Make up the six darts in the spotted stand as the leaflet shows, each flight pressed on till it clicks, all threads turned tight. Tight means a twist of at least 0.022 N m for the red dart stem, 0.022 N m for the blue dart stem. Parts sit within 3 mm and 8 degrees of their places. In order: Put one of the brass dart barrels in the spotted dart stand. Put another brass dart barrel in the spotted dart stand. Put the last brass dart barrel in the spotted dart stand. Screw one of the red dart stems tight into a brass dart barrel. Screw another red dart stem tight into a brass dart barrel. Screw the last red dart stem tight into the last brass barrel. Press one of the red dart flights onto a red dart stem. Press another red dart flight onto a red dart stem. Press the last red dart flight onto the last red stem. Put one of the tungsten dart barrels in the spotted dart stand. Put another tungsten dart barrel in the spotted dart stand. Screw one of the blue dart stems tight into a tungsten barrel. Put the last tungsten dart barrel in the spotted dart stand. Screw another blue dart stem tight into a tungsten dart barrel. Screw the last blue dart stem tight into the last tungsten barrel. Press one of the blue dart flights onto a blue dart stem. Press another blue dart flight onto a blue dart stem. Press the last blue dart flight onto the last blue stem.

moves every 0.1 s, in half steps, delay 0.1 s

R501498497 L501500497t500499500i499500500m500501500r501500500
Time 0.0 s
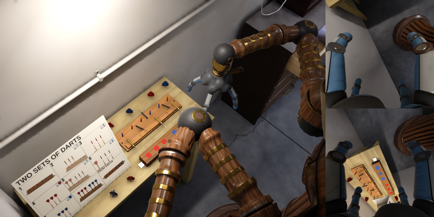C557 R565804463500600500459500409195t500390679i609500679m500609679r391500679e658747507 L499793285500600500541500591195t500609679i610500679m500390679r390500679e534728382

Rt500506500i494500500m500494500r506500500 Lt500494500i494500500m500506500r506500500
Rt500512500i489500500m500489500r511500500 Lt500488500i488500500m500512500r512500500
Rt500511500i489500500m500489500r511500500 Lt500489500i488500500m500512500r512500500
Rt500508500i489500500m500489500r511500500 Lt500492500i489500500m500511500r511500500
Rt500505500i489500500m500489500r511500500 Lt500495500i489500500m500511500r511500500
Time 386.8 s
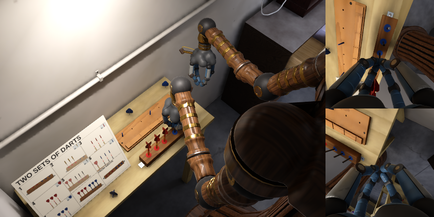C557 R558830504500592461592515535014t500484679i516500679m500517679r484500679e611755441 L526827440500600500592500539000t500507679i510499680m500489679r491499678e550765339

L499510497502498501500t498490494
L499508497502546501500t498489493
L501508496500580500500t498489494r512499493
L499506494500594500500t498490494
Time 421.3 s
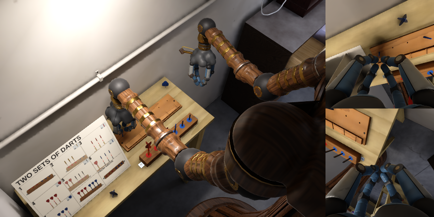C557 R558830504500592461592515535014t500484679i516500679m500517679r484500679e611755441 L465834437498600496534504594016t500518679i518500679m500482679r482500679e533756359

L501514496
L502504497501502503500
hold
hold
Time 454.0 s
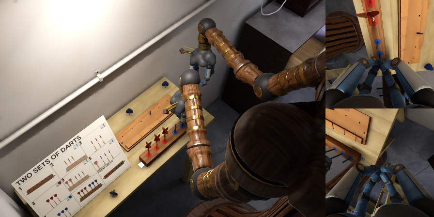C557 R558830504500592461592515535014t500484679i516500679m500517679r484500679e611755441 L535827449500600500400500498000t500509679i509500678m500491679r490500679e547763345

L502500497500402500500t502489493m500518489
L502498497500404500500t502489493
L499498497500404500500t502489493
L498498496500404500500t502489494
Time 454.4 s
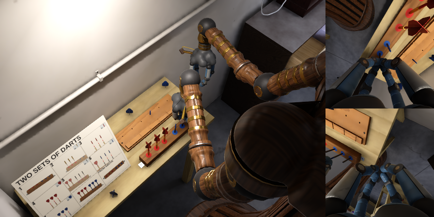C557 R558830504500592461592515535014t500484679i516500679m500517679r484500679e611755441 L536827449500600500428500431000t500509678i509500678m500491679r490500679e549763346

L499500497500404500500t502489494
L499498497500402500500t502489493
L502498497500402500500t502489493r513500492
L499498497500404500500t502489493
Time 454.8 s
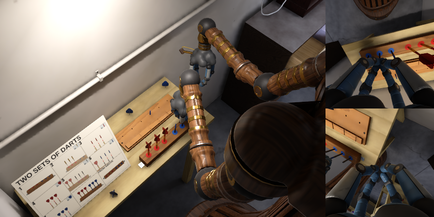C557 R558830504500592461592515535014t500484679i516500679m500517679r484500679e611755441 L535827449500600500494500400000t500509678i509500678m500491679r490500679e550763346

L499500497500404500500t502489493
L499498497500402500500t502489494r512499493
L501498496500402500500t502489494
L501498496502404501500t502489493
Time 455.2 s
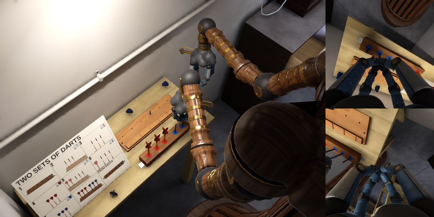C557 R558830504500592461592515535014t500484679i516500679m500517679r484500679e611755441 L535827449500600499564499423000t500509679i509500678m500491679r490500679e551763346

L499498497502404501500t502489493
L501498498501404498500t502489493
L499498497501402498500t502489494
L501500496500402500500t502489494
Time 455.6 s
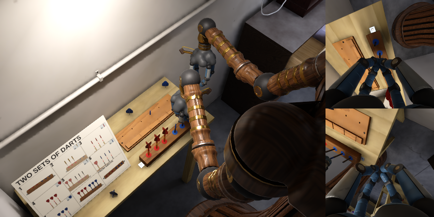C557 R558830504500592461592515535014t500484679i516500679m500517679r484500679e611755441 L535827449500600500600500495000t500509678i509500678m500491679r490500679e552763346

L499498497500404500500t502489493
L501498498502404501500t502489493
L499498497502402501500t502489493m499517489
L501500496500406500500t502489493
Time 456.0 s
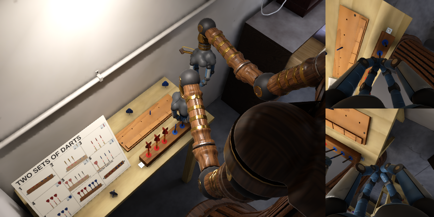C557 R558830504500592461592515535014t500484679i516500679m500517679r484500679e611755441 L535827449500600500582500557000t500509678i509500678m500491679r490500679e553763346

L501504496500438500500t502489493
L499510497t502489494
L499508497502528501500t502489494
L501506496500570500500t502489494
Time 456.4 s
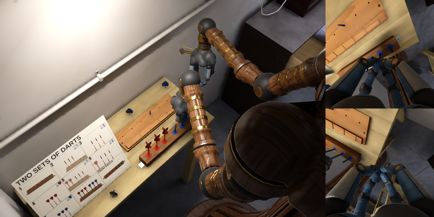C557 R558830504500592461592515535014t500484679i516500679m500517679r484500679e611755441 L535828449500600500558500581000t500509678i509500678m500491679r490500679e554763346

L501508496500590500500t502489494
L499508497500596500500t502489493
L499506494500596500500t502489493e501498506
L499506494500596500500t502489493
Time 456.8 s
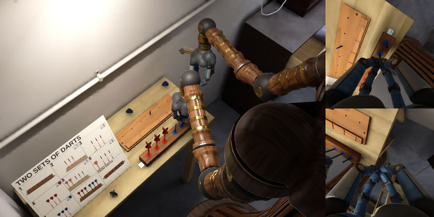C557 R558830504500592461592515535014t500484679i516500679m500517679r484500679e611755441 L535828449500600501596500528000t500509678i509500678m500491679r490500679e553763346

L502506494500596500500t502489494
L500506493499596502500t502489494
L499506494499596502500t502489494
L501508496498596499500t502489493
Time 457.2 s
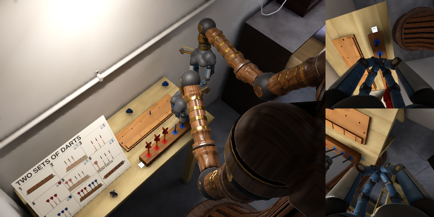C557 R558830504500592461592515535014t500484679i516500679m500517679r484500679e611755441 L535828449500600501591501458000t500509679i509500678m500491679r490500679e552763346

L501508496498596499500t502489493
L501506496500596500500t502489493
L499506494500596500500t502489494
L500506493499596502500t502489494m500517490
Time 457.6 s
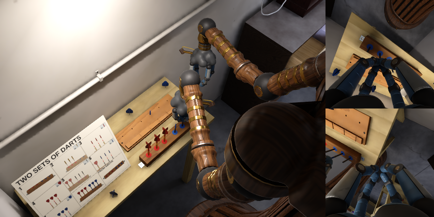C557 R558830504500592461592515535014t500484679i516500679m500517679r484500679e611755441 L535828450500600501541501409000t500509678i508500678m499491679r490500679e551763346

L500506493499596502500t502489494i488501493
L501506496498596499500t502489493
L501508496498596499500t502489493i489502493m502517489r513497492
L501506496500596500500t502489493
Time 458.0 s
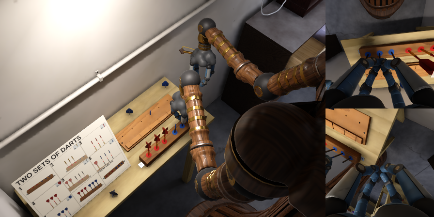C557 R558830504500592461592515535014t500484679i516500679m500517679r484500679e611755441 L535828449500600500471500404000t500508678i508499678m498490679r489502679e549763346

L500506493500596500500t502490493i489503493
L500506493499596502500t502490494m504518490
L502506494499596502500t501490494r513495493
L501506496500596500500t501489494i490504494
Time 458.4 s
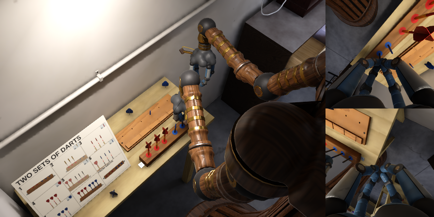C557 R558830504500592461592515535014t500484679i516500679m500517679r484500679e611755441 L535828449500600500411500455000t500509678i507499677m498491679r489502679e548763345

L501506496498596499500t501489494
L499506494497596501500
L499506494500596500500
L501506496500596500500t501489493m505517489r514495492
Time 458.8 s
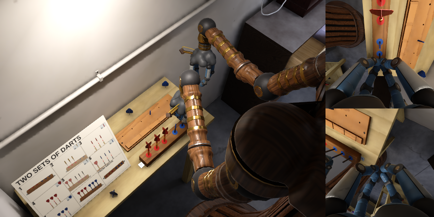C557 R558830504500592461592515535014t500484679i516500679m500517679r484500679e611755441 L535828449500600500401500516000t500509678i507499677m498491679r489501679e546763345

L502506494500596500500
L502506494500596500500
L499506494500590500500
L501506496499556502500
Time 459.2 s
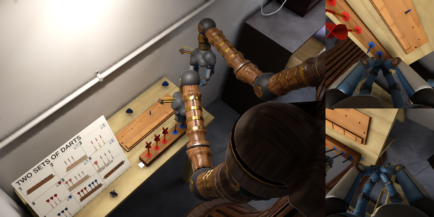C557 R558830504500592461592515535014t500484679i516500679m500517679r484500679e611755441 L535828449500600500435500576000t500509678i507499677m498491679r489501679e545763345

L501506496499520502500t501489494i490504495m506517490r514494492
hold
hold
L499500494t500495497i495502497m503509495r507497496
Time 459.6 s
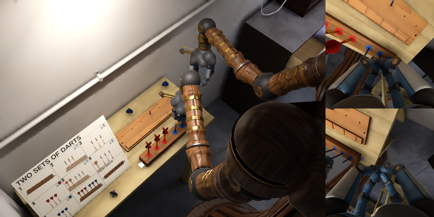C557 R558830504500592461592515535014t500484679i516500679m500517679r484500679e611755441 L535828449499600500448500586000t500509678i508499678m498491679r489501679e545763345

L499496494t500500499i500500499m499500500r500501500
L501496496500500500500t500501500i501500500m500499500r499500500
L502496497500494500500t500501500i501500500m500499500r498500500
L501500498500460500500t500502499i502500499m500498499r498500499
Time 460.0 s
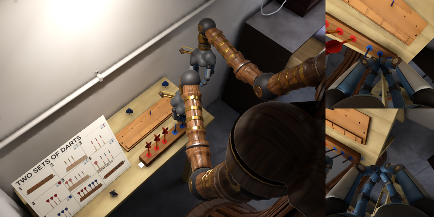C557 R558830504500592461592515535014t500484679i516500679m500517679r484500679e611755441 L535827449500600500448500585002t500511679i509499678m498489680r487501680e545763345

L499502497501424498500t500502499i503500499m500498499r498500499
L499502497501410498500t500505500i505500500m501495499r496499500
L499502497500406500500i505500501m501496500r497499500e510500507
L501502496500406500500r499499500
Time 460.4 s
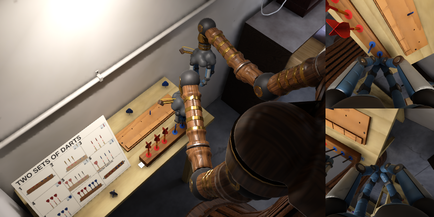C557 R558830504500592461592515535014t500484679i516500679m500517679r484500679e611755441 L535828449500600500410500544009t500515678i513499677m499486678r484501679e547763345

L501502496500406500500i502501501
L499502497500406500500m501499500
L501504498500406500500
L502504497500418500500
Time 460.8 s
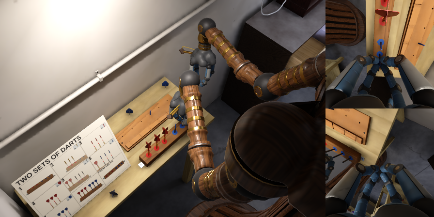C557 R558830504500592461592515535014t500484679i516500679m500517679r484500679e611755441 L535829449500600500403500474013t500516679i516500678m500484679r484500679e548763345

L499500497500454500500
hold
hold
Lt500499500m500501500r501500500
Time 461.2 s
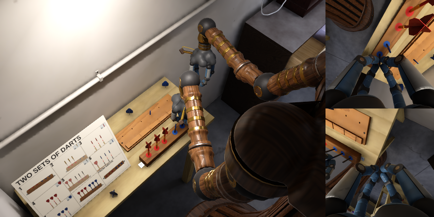C557 R558830504500592461592515535014t500484679i516500679m500517679r484500679e611755441 L535829449500600500415500447013t500516679i516500679m500483679r484500679e548763345

Lt500495500i496500500m500504500r505500500
Lr505500500
Lt500495500i495500500m500505500r506500500
Lt500495500i495500500m500505500r506500499
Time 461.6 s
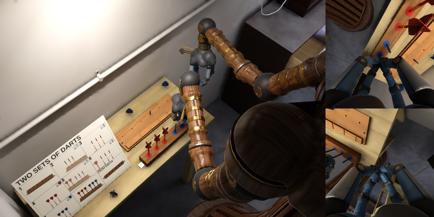C557 R558830504500592461592515535014t500484679i516500679m500517679r484500679e611755441 L535829449500600500415500447006t500512679i513500679m500487679r487500680e548763345

Lt500494500i494500500m500506500r507500499
Lt500496499i494500499m500507499r504500499
Lt500496497i494500496m500506496r507500496
Lt500492495i488500492m500512492r513500492
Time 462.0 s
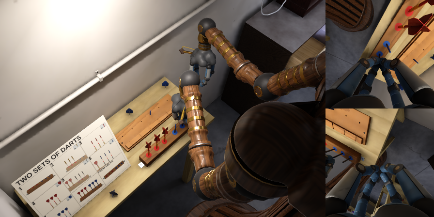C557 R558830504500592461592515535014t500484679i516500679m500517679r484500679e611755441 L535829449500600500415500447001t500510680i511500680m500489681r490500680e548763346

Lt500489493i484500489m500516489r517500489
hold
L501498496
hold
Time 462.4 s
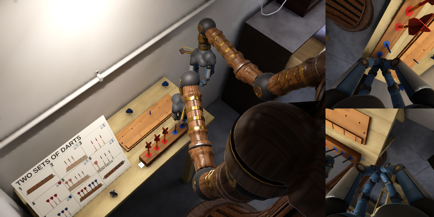C557 R558830504500592461592515535014t500484679i516500679m500517679r484500679e611755441 L535829449500600500415500447000t500509679i510500679m500490679r491500679e548763345

hold
L499508497
L499516497500508500500
L501514496500544500500
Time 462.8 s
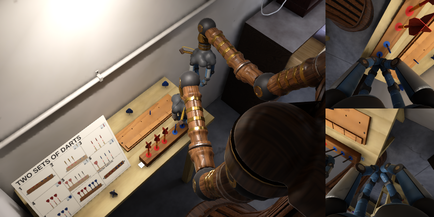C557 R558830504500592461592515535014t500484679i516500679m500517679r484500679e611755441 L535830449500600500414500449000t500509679i510500679m500490679r491500679e548763346

L501514496500580500500
L499514494500594500500
L499512494500598500500
L501512496500586500500
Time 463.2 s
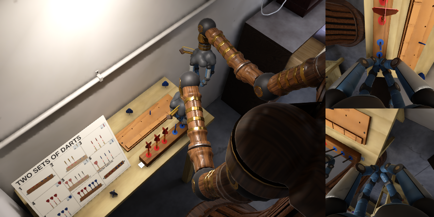C557 R558830504500592461592515535014t500484679i516500679m500517679r484500679e611755441 L535830449500600500401500513000t500508679i509498678m498490679r491502679e547763345

L501512496500550500500
L502512494
hold
hold
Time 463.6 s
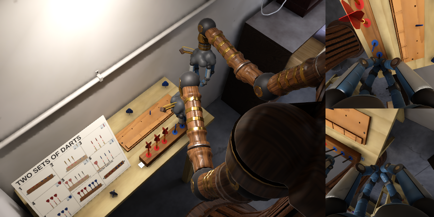C557 R558830504500592461592515535014t500484679i516500679m500517679r484500679e611755441 L535830449500600501406500534000t500508679i509497678m497490679r491502679e547763345

L501506496t500494496i491503495m503510495r511498494
L501500496t500498499i498501499m501502499r503499499
L501498496t500501500i501500500m500499500r499500500
Lt500501500i501500500m500499500
Lt500502499i502500499m500498499r498500499
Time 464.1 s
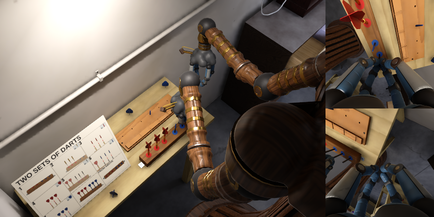C557 R558830504500592461592515535014t500484679i516500679m500517679r484500679e611755441 L535829449500600500406500534002t500510679i511497679m497488679r490503680e547763345

Lt500502499i502500499m500498499r498500499
L501500496t500506500i506501500m501494500r493499500
Li505502500m502495500r494498500
Lt500503501i502502501m502498501r497498501
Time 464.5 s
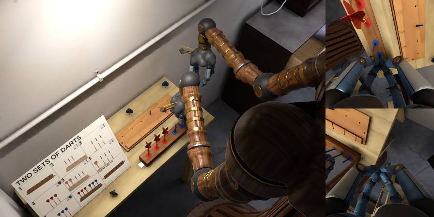C557 R558830504500592461592515535014t500484679i516500679m500517679r484500679e611755441 L536830449500600500406500534011t500515678i515498678m497485678r485502679e547763345

Lt500503500i503501500m502498500r497499500
Li502501500m501498500r498499500
L499498497i502501500m501498500
hold
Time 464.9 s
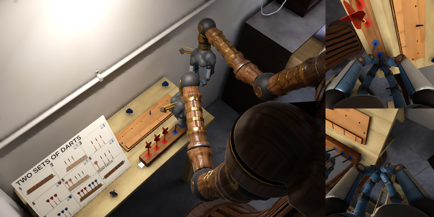C557 R558830504500592461592515535014t500484679i516500679m500517679r484500679e611755441 L535830449500600500406500534017t500519679i518500678m499482679r482500679e547763345

hold
R490498490503500499500t500499500i502500500m500501500r499500500 L499484497
R475498480504500501500 L499470497502498501500
R449500465510500500500t500499500 L504462488507484497500
